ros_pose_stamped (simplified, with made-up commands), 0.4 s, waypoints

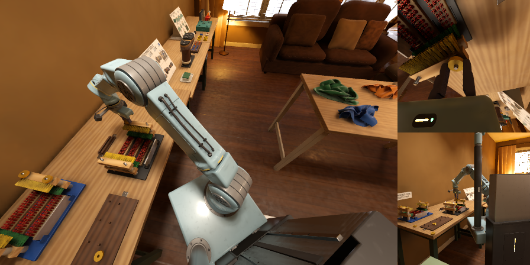R 602 272 940, 0 0 -100, 82 57 0, 27. Camera 5 150 1464, 52 -28 -81, -47 -88 0
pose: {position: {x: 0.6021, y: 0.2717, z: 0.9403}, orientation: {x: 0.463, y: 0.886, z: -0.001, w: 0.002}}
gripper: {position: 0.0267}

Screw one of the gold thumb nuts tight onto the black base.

pose: {position: {x: 0.6024, y: 0.2711, z: 0.9403}, orientation: {x: 0.536, y: 0.844, z: -0.001, w: 0.002}}
gripper: {position: 0.0009}
